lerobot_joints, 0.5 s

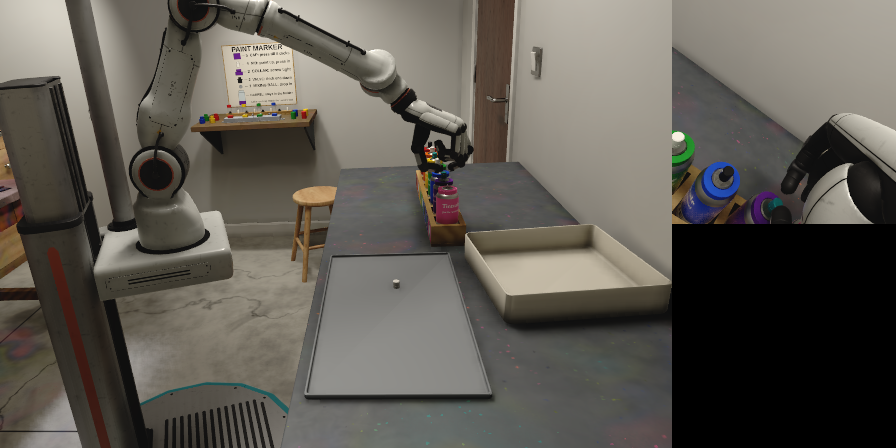R joints 7 15 104 -29 25 24, 717 -97 151, 8 -3 -100, 94 -34 9, 6, tips 24 47 155, 25 86 157, 9 62 102, -14 56 91, -30 55 82. Torso joints 481. Base. Camera 142 -1244 517, 23 90 -36, 96 -27 -6
{"j1.pos": 7.4, "j2.pos": 14.8, "j3.pos": 103.9, "j4.pos": -28.7, "j5.pos": 24.8, "j6.pos": 24.0, "grip.pos": 4, "thumb_x.pos": 24.1, "thumb_y.pos": 47.4, "thumb_z.pos": 154.9, "index_x.pos": 25.1, "index_y.pos": 86.5, "index_z.pos": 157.1, "middle_x.pos": 8.9, "middle_y.pos": 62.3, "middle_z.pos": 102.1, "ring_x.pos": -13.9, "ring_y.pos": 56.3, "ring_z.pos": 91.2, "little_x.pos": -30.0, "little_y.pos": 54.8, "little_z.pos": 82.3, "t1.pos": 480.6, "forward.pos": 0.0, "left.pos": 0.0, "turn_left.pos": 0.0}

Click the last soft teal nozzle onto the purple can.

{"j1.pos": 7.4, "j2.pos": 14.9, "j3.pos": 103.9, "j4.pos": -28.8, "j5.pos": 24.7, "j6.pos": 24.1, "grip.pos": 0, "thumb_x.pos": 24.3, "thumb_y.pos": 54.0, "thumb_z.pos": 154.8, "index_x.pos": 26.5, "index_y.pos": 75.8, "index_z.pos": 157.4, "middle_x.pos": 8.9, "middle_y.pos": 62.0, "middle_z.pos": 105.2, "ring_x.pos": -13.9, "ring_y.pos": 57.2, "ring_z.pos": 94.4, "little_x.pos": -30.3, "little_y.pos": 55.1, "little_z.pos": 84.3, "t1.pos": 480.6, "forward.pos": 0.0, "left.pos": -0.2, "turn_left.pos": 0.0}
